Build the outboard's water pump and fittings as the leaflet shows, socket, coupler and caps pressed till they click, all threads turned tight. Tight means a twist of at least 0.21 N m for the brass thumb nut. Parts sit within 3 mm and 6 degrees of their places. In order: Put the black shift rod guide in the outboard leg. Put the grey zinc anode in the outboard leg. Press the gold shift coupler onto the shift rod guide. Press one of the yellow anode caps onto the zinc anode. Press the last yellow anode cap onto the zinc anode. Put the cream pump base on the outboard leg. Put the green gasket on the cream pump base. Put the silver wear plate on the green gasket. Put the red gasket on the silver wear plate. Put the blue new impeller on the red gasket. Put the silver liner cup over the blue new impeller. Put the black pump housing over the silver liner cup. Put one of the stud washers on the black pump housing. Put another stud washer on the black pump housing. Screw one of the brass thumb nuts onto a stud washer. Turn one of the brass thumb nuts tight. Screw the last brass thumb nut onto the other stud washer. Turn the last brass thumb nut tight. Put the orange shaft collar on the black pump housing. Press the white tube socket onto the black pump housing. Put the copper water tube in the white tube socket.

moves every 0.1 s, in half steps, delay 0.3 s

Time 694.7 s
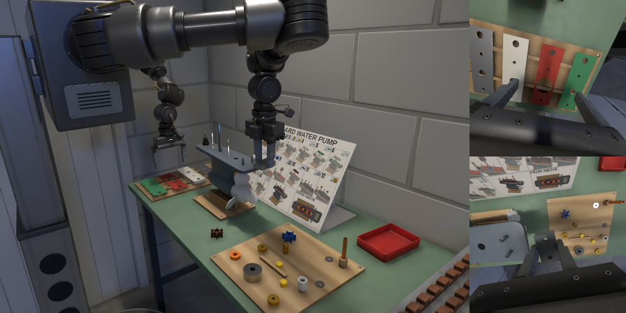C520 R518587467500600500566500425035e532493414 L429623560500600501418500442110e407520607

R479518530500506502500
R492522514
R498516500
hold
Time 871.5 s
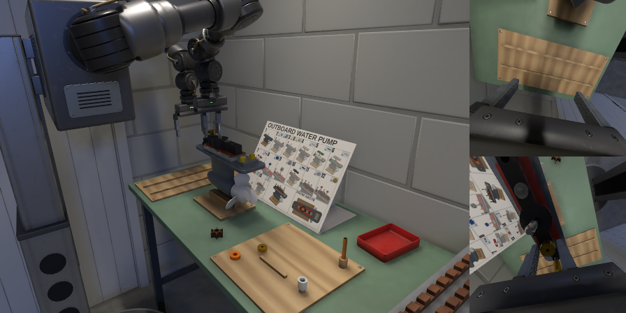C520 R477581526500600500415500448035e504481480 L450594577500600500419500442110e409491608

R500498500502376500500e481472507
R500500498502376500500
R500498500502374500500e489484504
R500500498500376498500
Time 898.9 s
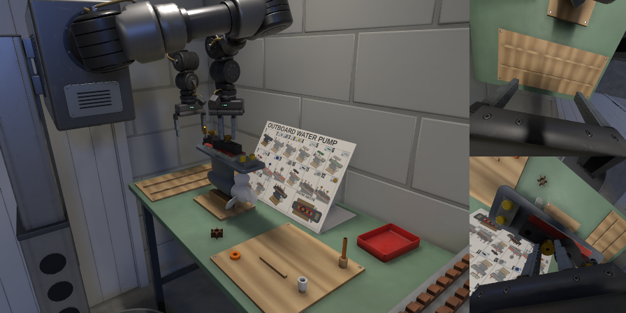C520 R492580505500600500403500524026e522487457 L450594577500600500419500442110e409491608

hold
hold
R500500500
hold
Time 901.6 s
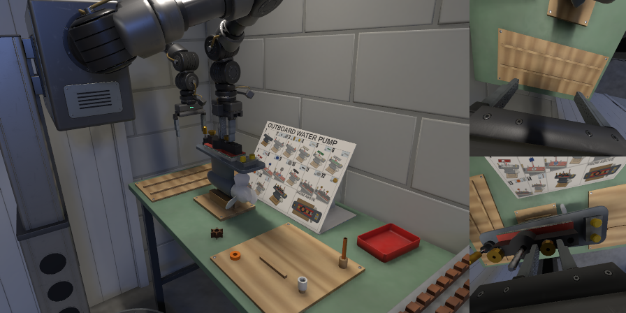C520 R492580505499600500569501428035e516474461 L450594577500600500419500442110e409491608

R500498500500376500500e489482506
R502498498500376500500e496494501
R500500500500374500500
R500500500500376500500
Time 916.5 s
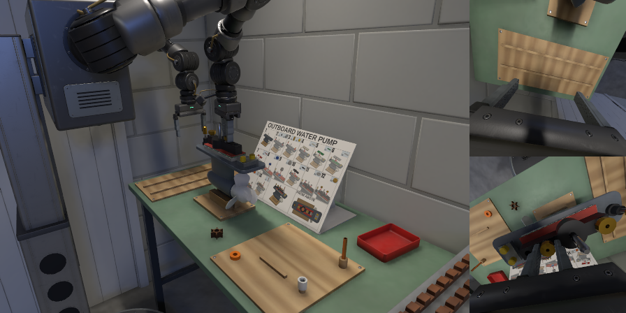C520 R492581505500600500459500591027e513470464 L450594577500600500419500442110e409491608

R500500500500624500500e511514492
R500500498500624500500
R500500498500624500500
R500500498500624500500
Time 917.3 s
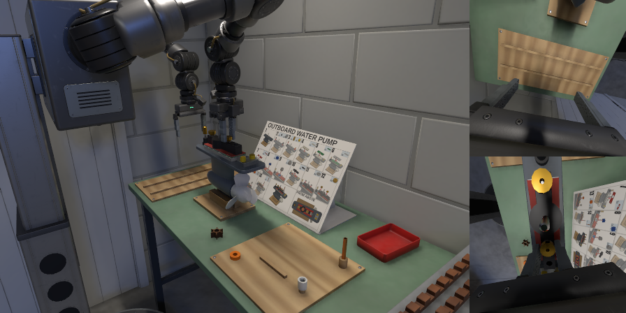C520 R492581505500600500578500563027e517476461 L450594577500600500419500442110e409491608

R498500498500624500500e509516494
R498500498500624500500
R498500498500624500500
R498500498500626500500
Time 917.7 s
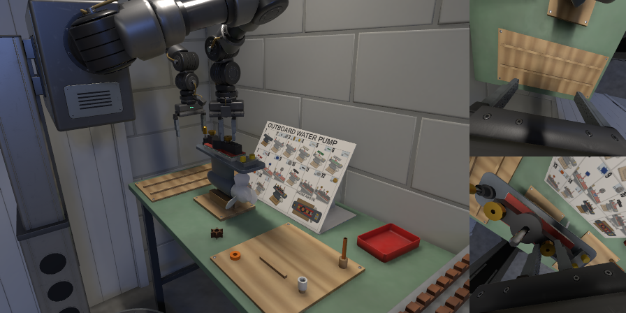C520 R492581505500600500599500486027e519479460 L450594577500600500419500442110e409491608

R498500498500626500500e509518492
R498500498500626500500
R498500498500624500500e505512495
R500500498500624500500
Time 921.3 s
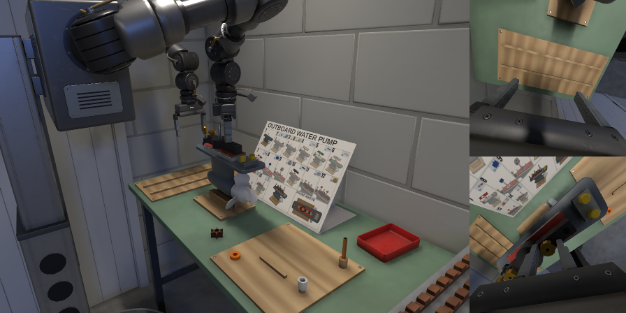C520 R492581505500600500523500403035e518477460 L450594577500600500419500442110e409491608

R498500500500382500500
R500498500500382500500e489480506
R500500500500382500500
R500500498500382500500e485476509
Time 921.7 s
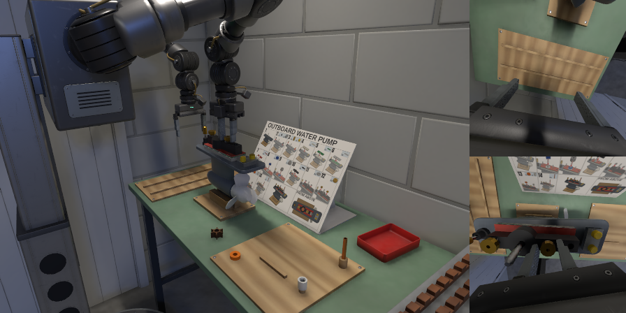C520 R492581505500600500584500446035e516474462 L450594577500600500419500442110e409491608

R500500500500382500500e494490503
R500498500500382500500e502500498
R500498500500388500483
R502500498500418500500
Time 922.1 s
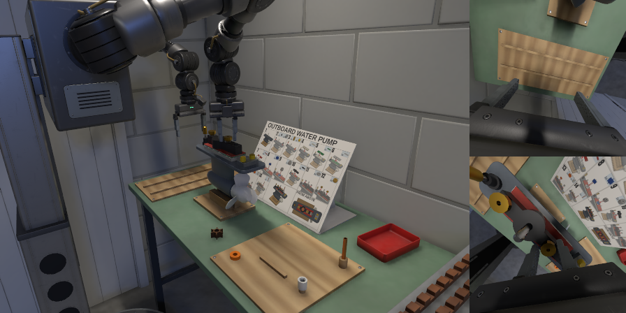C520 R492581505500600500598500520035e514471463 L450594577500600500419500442110e409491608

R500500500500458500500
R500500498500492500500
R500500498500516500500
R500500498500552500500
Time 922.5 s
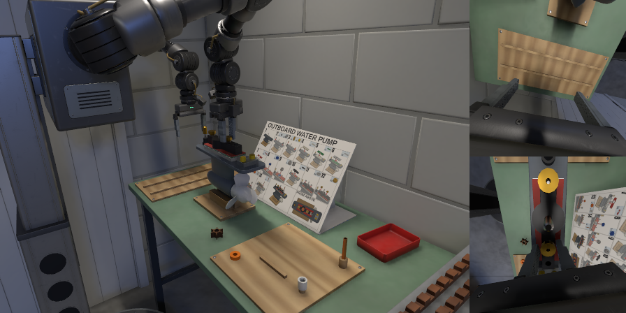C520 R492581505500600500562500578027e513470463 L450594577500600500419500442110e409491608

R500500498500586500500
R500500498500608500500e509516494
R500500498500614502500
R498500498500614502500
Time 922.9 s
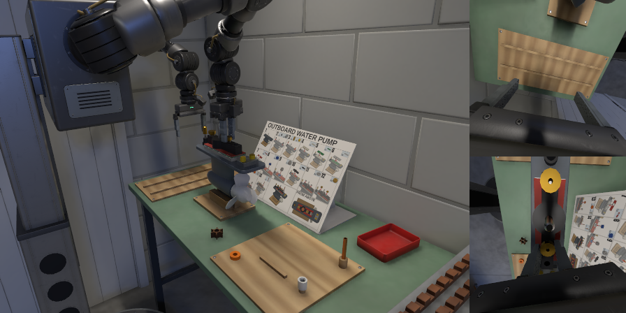C520 R492581505500600500568500573027e514471463 L450594577500600500419500442110e409491608

R498500498500614502500e509516494
R498500498500614500500
R498500500500614500500
R498500500500614500500
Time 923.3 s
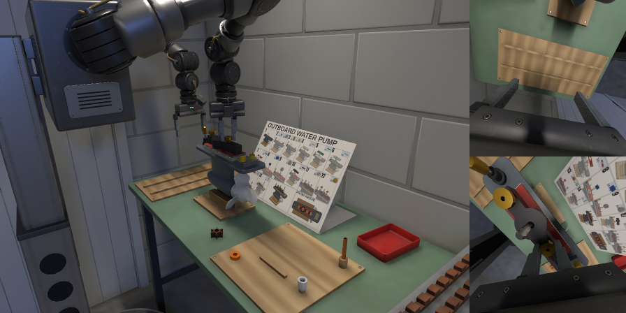C520 R492581505500600500599500511027e516474461 L450594577500600500419500442110e409491608

R498500500500614502500
R500500500500614502500e507516495
R500500498500614502500
R500500498500614502500
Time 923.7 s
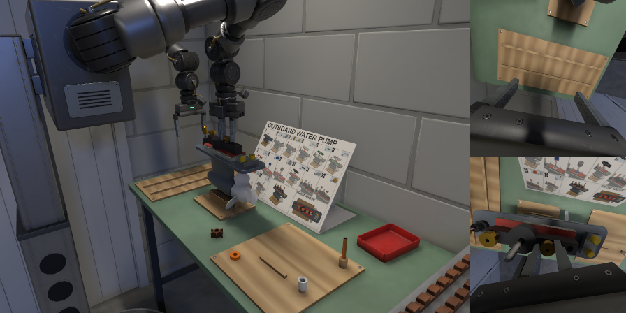C520 R492581505500600500580500441026e518477460 L450594577500600500419500442110e409491608

R500500498500608500500
R500500498500574500500
hold
R500500500500508500500
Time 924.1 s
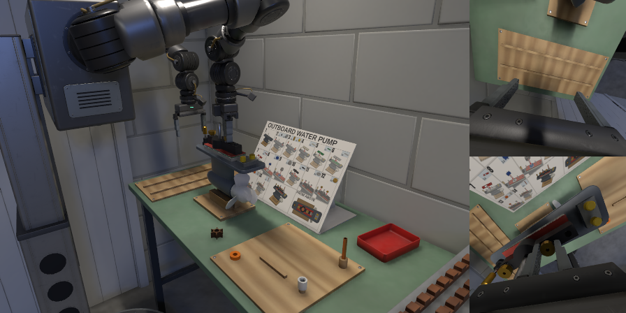C520 R492581505500600500519500402026e519480459 L450594577500600500419500442110e409491608

hold
hold
R500500498500528500500e500500500
R500500498500556500500
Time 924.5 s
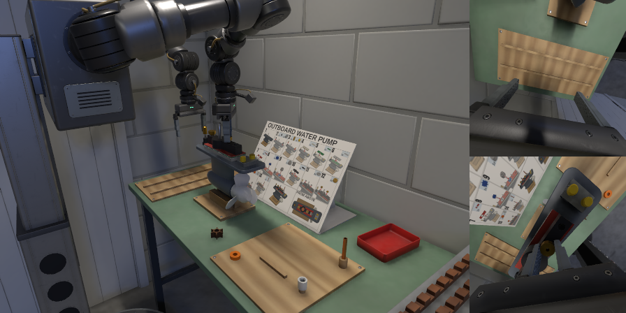C520 R492581505500600500487500401026e520482459 L450594577500600500419500442110e409491608

R500500498500574500500
R500500498500578502500
R500500498500578502500e502506498
R500500498500578500500
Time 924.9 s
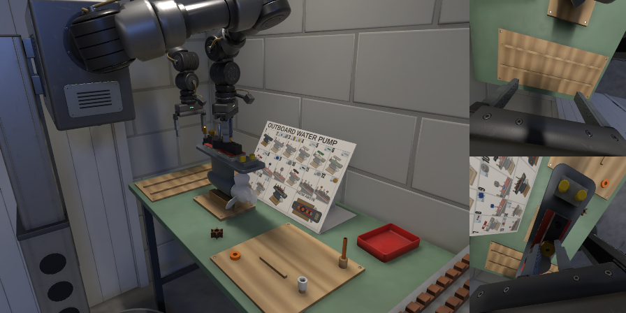C520 R492581505500600500460500408026e520483459 L450594577500600500419500442110e409491608

R500500498500576500500
R498500500500574500500
R498500500500550500500
R500500498500524500500
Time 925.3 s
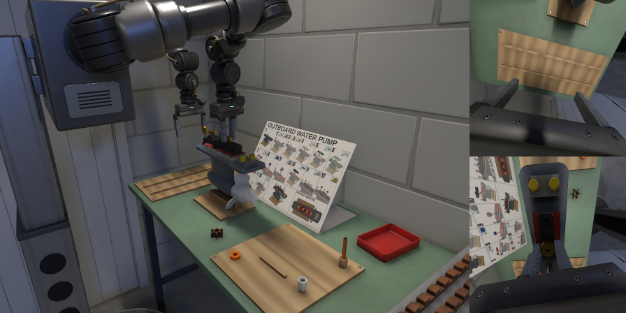C520 R492581505500600500425500434026e521484458 L450594577500600500419500442110e409491608

hold
hold
hold
R500500498500528500500
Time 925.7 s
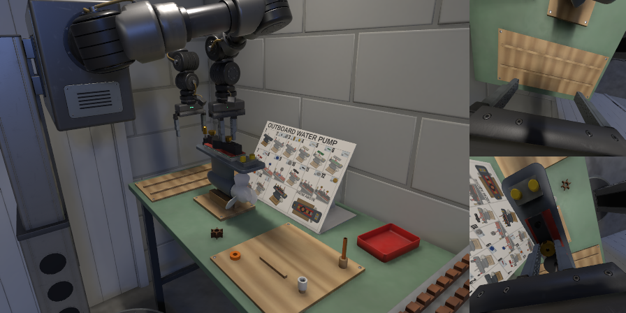C520 R492581505500600500410500457027e521486458 L450594577500600500419500442110e409491608

R500500498500554500500
R498500500500572500500
R498500500500568500500
R498500500500546502500e500502500
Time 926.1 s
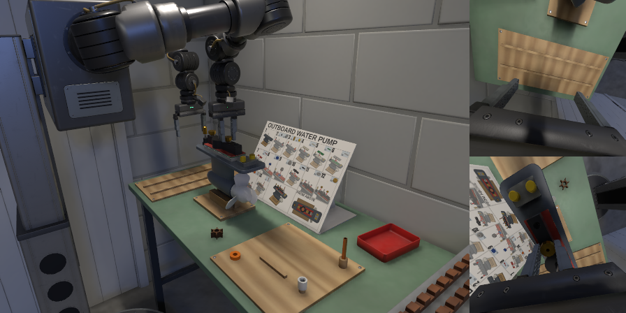C520 R492581505500600500406500466027e521486458 L450594577500600500419500442110e409491608

hold
hold
R500500498500502500500
hold
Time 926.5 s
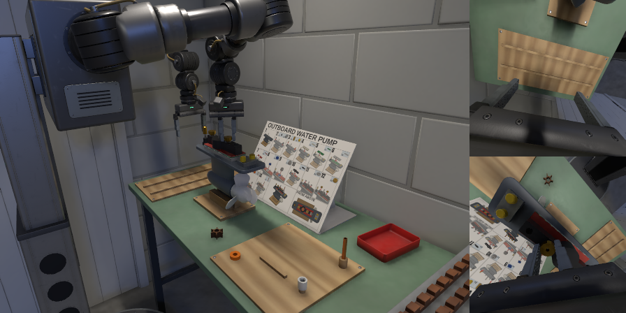C520 R492581505500600500400500501027e522488458 L450594577500600500419500442110e409491608

R500500498500502500512
R500498500
R500492500
R500484500
R503474495500496500500
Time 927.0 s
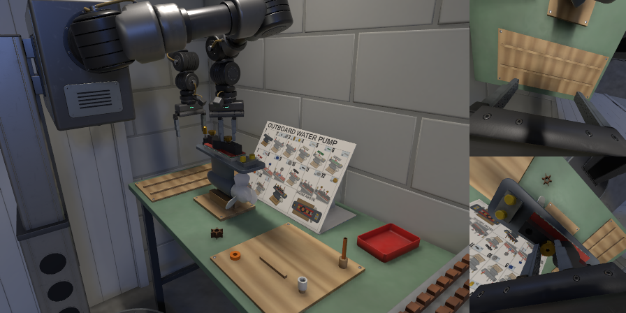C520 R492581505500600500400500503039e522487457 L450594577500600500419500442110e409491608

R510466486500488500500e497454484
R521466468500476500500e502446467
R531476444500466500500e514458443
R536492427500460500500e524482427
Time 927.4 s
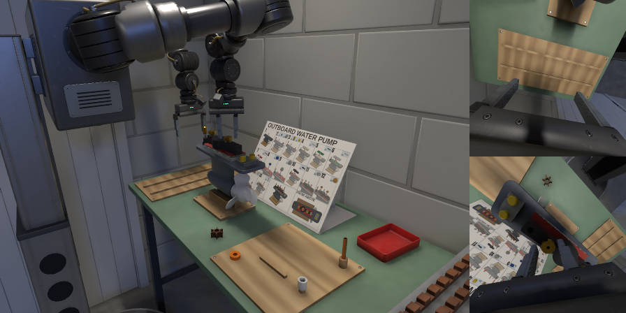C520 R492578504500600500400500502039e522485457 L450594577500600500419500442110e409491608

R538508416500458500500e527498420
R534520415500458500500
R527528414498460500500
R520532417500458500507
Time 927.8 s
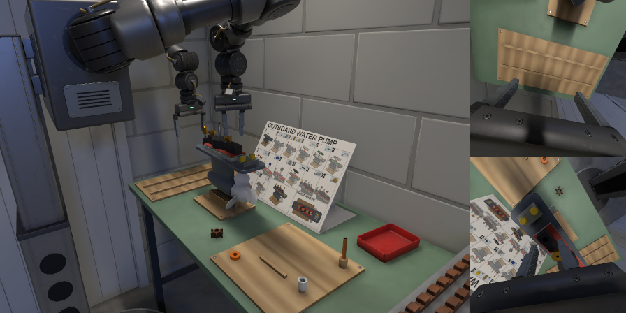C520 R498574494500600500402500480039e524478447 L450594577500600500419500442110e409491608

R514536418500458500500
R510542417500458500500
R506546418498460498500
R500550421500460498500e510534439
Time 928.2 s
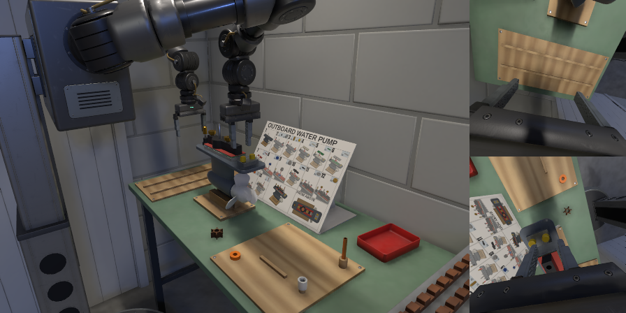C520 R503579478500600501411500454039e529481432 L450594577500600500419500442110e409491608

R497552423500458500500
R493556428500458500500
R489560429498458500500
R486564433500458500500e501572439
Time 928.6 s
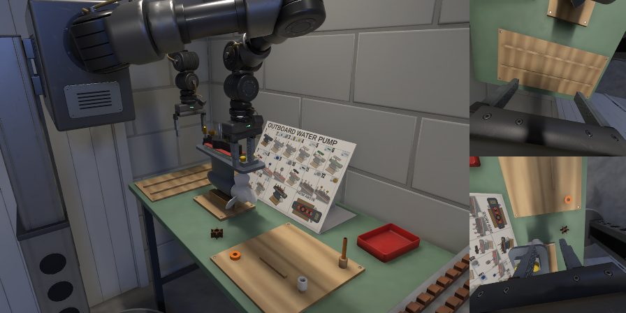C520 R504588463500600500427501432046e531487419 L450594577500600500419500442110e409491608

R487566437500458500500e497576438 Le502500500
R486570442500458498500
R484572446500458498500
R481578453500458500500
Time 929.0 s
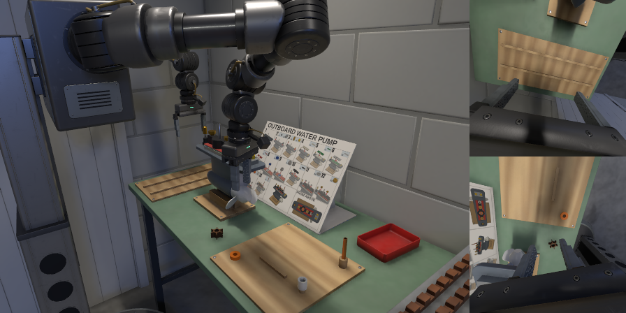C520 R502600450500600500449500414046e532497408 L450594577500600500419500442110e409491608

R482580458500458500500e481578451
R484584464500458500500
R485586470500458500500
R490584479502460500500
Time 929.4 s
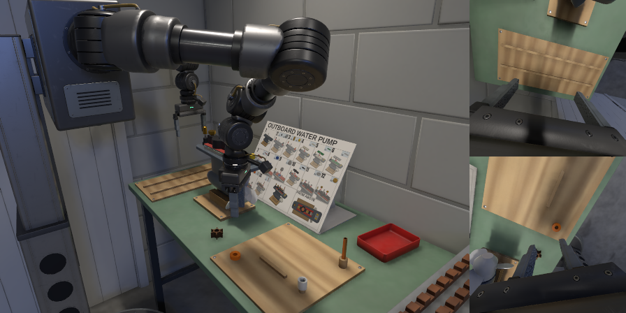C520 R499614440500600500474500403046e530511398 L450594577500600500419500442110e409491608

R494578487502466500500
R497564494500474498500
R498546498500486498500
R498526500
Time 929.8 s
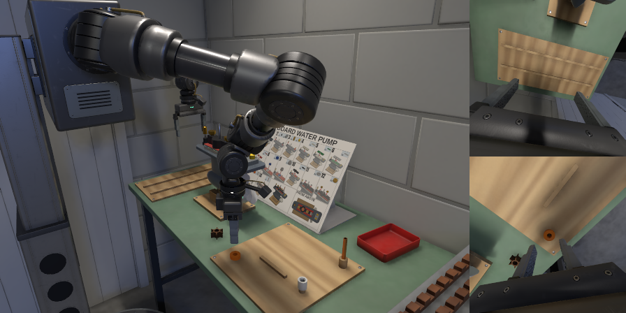C520 R497630435499600500501500400046e527524392 L450594577500600500419500442110e409491608

hold
R500502500
hold
hold
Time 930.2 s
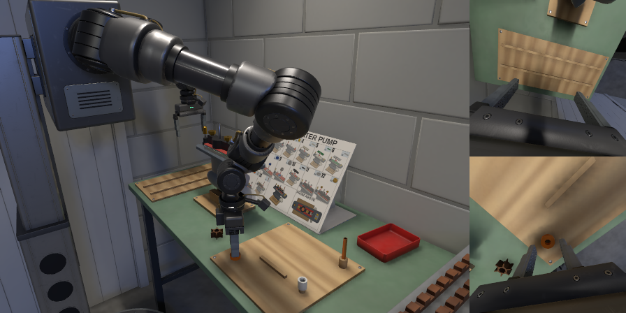C520 R496638434500600500510500400046e525531392 L450594577500600500419500442110e409491608

R500502500
R502506502
R502510502
R502510500
R500510498
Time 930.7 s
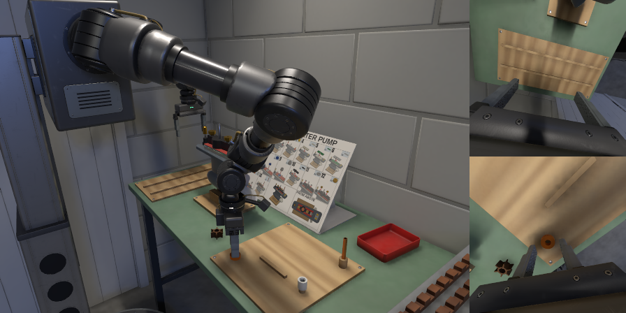C520 R496639434500600500509500400046e525531392 L450594577500600500419500442110e409491608

R500510500
R500510500
R500510502
R500510500
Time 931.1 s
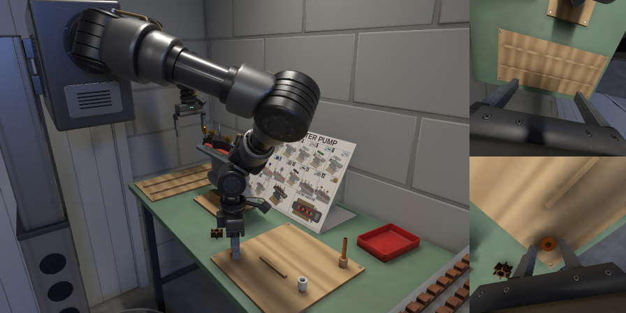C520 R497640434500600500510500400046e524532392 L450594577500600500419500442110e409491608

R500510500
hold
R498504500
hold
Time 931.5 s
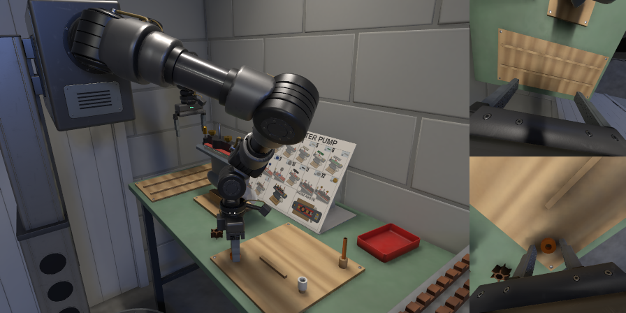C520 R497642435500600500509500400046e524534393 L450594577500600500419500442110e409491608

R498500500500500500474
hold
hold
hold
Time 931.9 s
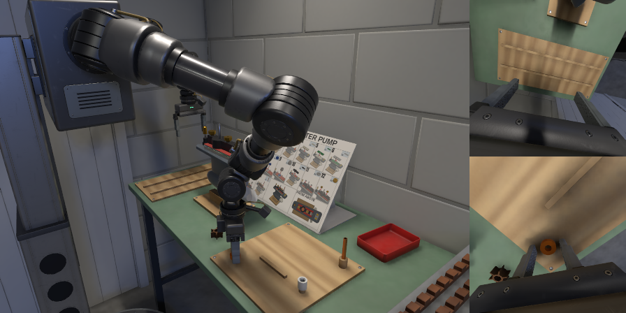C520 R497644434500600500510500400046e524534393 L450594577500600500419500442110e409491608

hold
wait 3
R500490500
R500478500
R500454500e509470494
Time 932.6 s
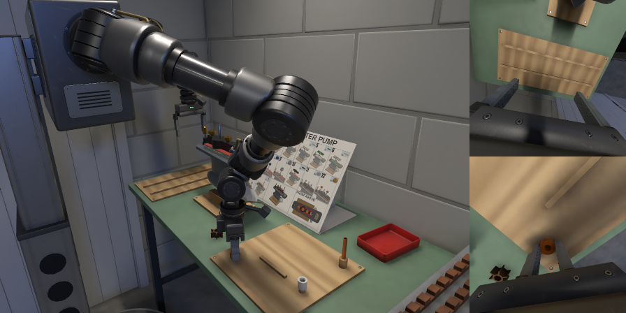C520 R497643435500600500509500400029e524534393 L450594577500600500419500442110e409491608

R500434500500498500500e513456494
R503410506500494502500e518438497
R505396515500490502500e521428506
R509386529500486500500
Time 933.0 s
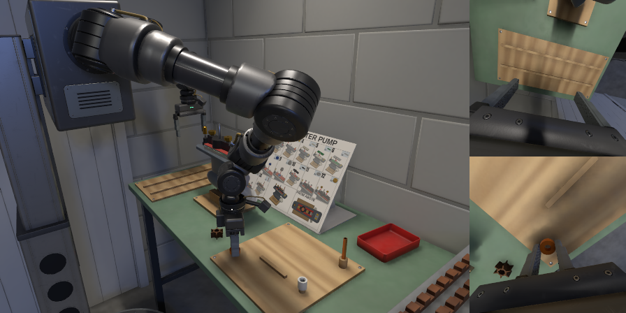C520 R497638435500600500510500400029e524532392 L450594577500600500419500442110e409491608

R511388541498484500500
R516392554498484500500
R515396564498484500500
R513402573498484500500e517418572 Le500498500
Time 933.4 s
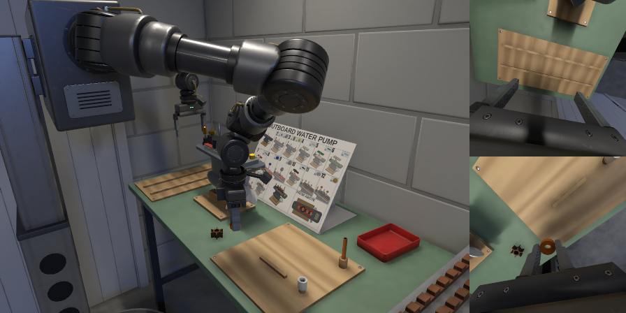C520 R498618438500600501516501401029e528519393 L450594577500600500419500442110e409491608

R512406577500484500500e510418578
R509408584500484500500
R505414586500486500500
R500418593500486500500
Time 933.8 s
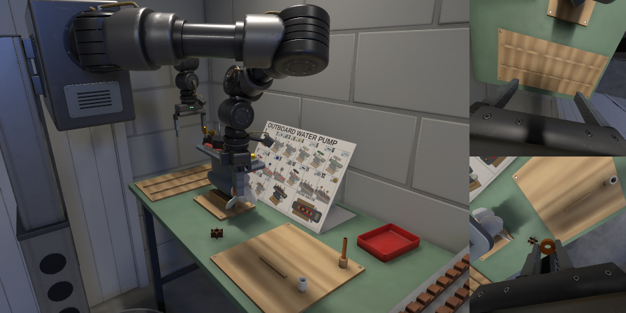C520 R500599450500600500526500404029e532505403 L450594577500600500419500442110e409491608

R497424596500486500500
R491428601500484500500e483438590
R488432602500484500500e474422592
R480436603500484500500e466426595
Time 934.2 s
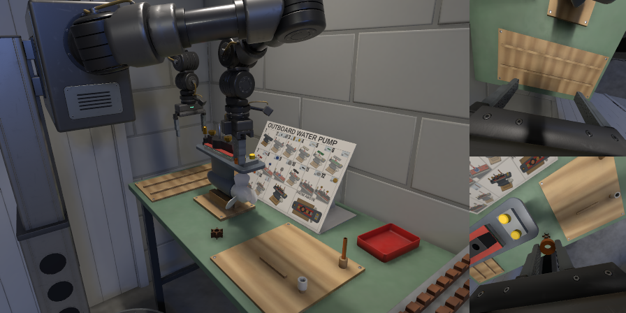C520 R501583466500600500536500407029e532491418 L450594577500600500419500442110e409491608

R474440604500484500500e461436592
R466446604500486502500e461456588
R462454604500486502500e455462591
R455464601500486500500e455476591
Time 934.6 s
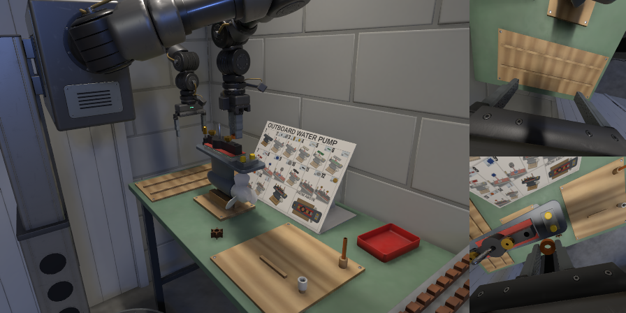C520 R499570485500600500545500411029e527477435 L450594577500600500419500442110e409491608

R452476596502486500500e453488590
R453494581502488500500e459502578
R462512560502490500500e468510560
R477522532
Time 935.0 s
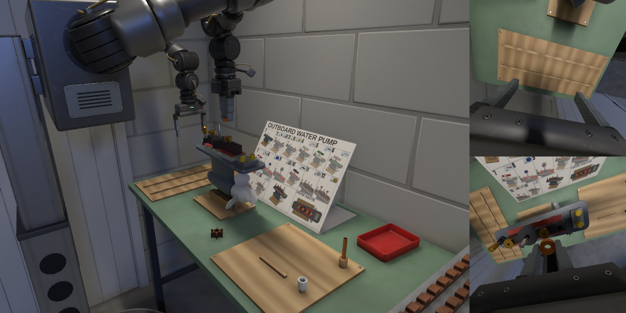C520 R490561507500600500554500416029e517469457 L450594577500600500419500442110e409491608

R490524512502496500500
R498516500
hold
hold
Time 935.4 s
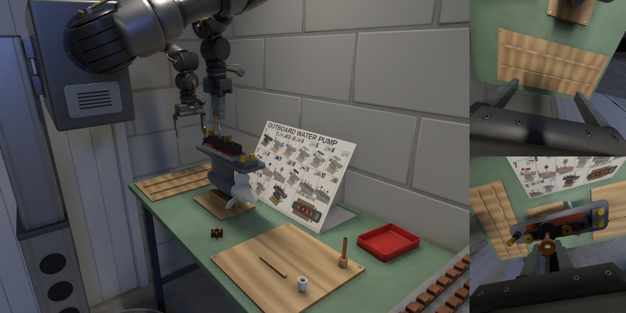C520 R484564515500600500558500419029e513472466 L450594577500600500419500442110e409491608

hold
hold
hold
R502500500
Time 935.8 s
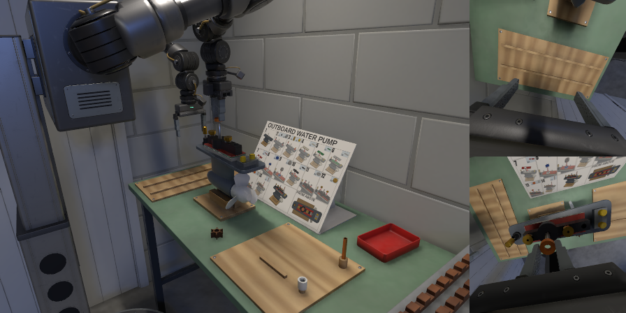C520 R484565515500600501559501419029e513472466 L450594577500600500419500442110e409491608

R504504501
R502508502
R500510502
R500512500
R500512500
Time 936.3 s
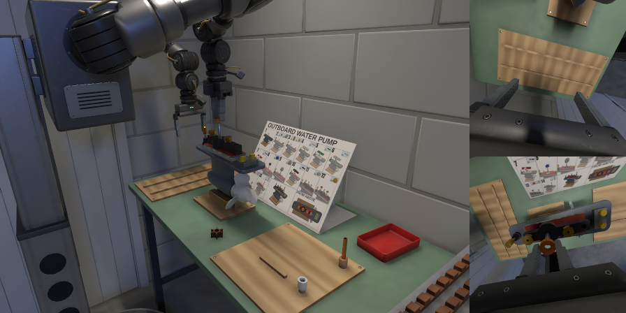C520 R485566515500600501558501419029e513472466 L450594577500600500419500442110e409491608

R500512498
R500512500
R500512500498500500500
R500512500
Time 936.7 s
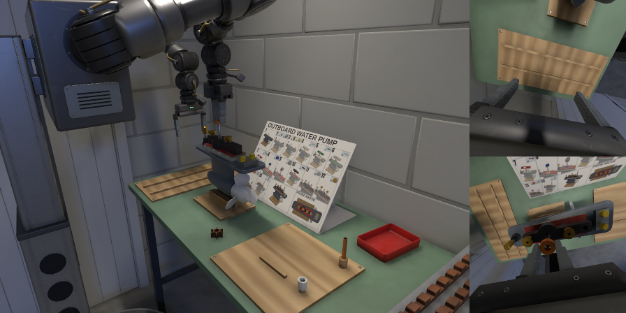C520 R485568516500600500558500419029e513474466 L450594577500600500419500442110e409491608

R500512500
R500512500
R500512500
R500512500
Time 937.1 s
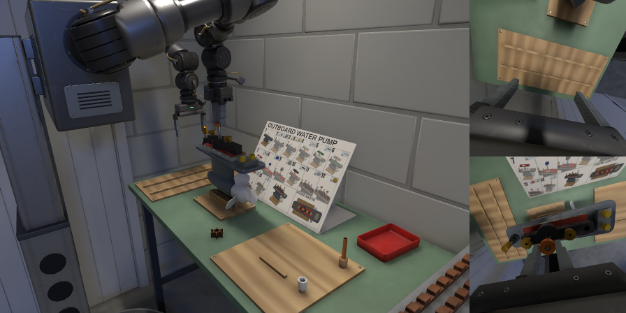C520 R485570516500600500558500419029e513476467 L450594577500600500419500442110e409491608

R500512500
R500512500
R500512498
R500512498
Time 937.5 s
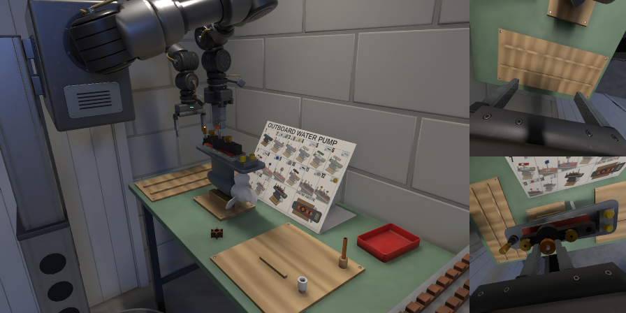C520 R485572516500600500558500419029e513478468 L450594577500600500419500442110e409491608

R500512500
R500512500
R500512500
R500512500
